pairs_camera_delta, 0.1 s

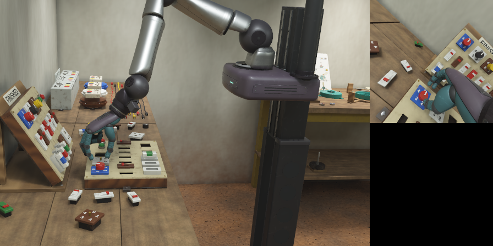R -263 97 1245, -6 96 27, -95 3 -31, 34, tips 15 22 125, 24 71 126, 6 72 125, -10 40 66, -21 39 60. Base. Camera 559, 6 -96 -28

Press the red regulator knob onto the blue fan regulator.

position x=-17 y=+0 z=-4 rotation rx=-1.2 ry=-1.8 rz=+6.0 thumb thumb_x=+0 thumb_y=+0 thumb_z=+0 index index_x=+0 index_y=+0 index_z=+0 middle middle_x=+0 middle_y=+0 middle_z=+0 ring ring_x=+0 ring_y=+0 ring_z=+0 little little_x=+0 little_y=+0 little_z=+0 | base forward=+0 left=+0 turn_left=+0.0
